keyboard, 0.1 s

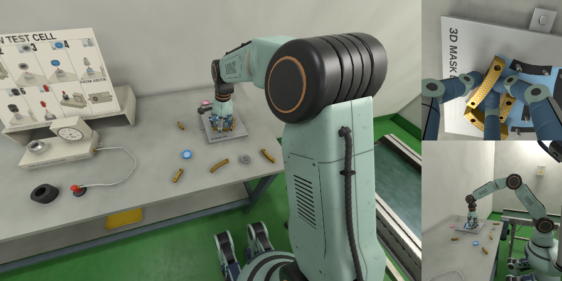R 44 512 479, -1 100 -5, 11 5 99, 9, tips 0 -21 147, 7 5 146, -7 5 146. Base. Head -14 52. Camera 1364, 0 79 62, 100 0 0

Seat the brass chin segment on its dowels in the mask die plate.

> z7 thumb 0 -1 0
